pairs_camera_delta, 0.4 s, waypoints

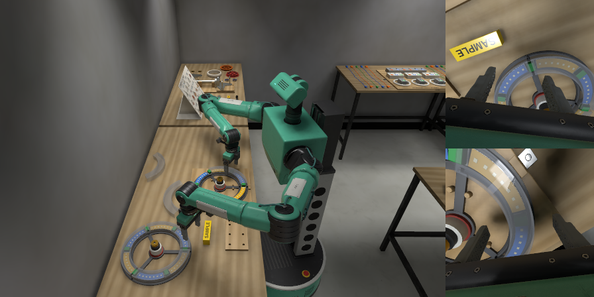R 48 107 1644, 1 82 58, 52 -50 70, 98. L -128 336 1215, 1 81 58, -53 49 -69, 73. Base. Camera 1104, -1 -82 -58

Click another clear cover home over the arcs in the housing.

R: position x=-62 y=-15 z=-50 rotation rx=-0.2 ry=-18.1 rz=-12.7 | L: position x=+0 y=+0 z=+0 rotation rx=-0.1 ry=+0.0 rz=+0.0 | base forward=+0 left=+0 turn_left=+0.0
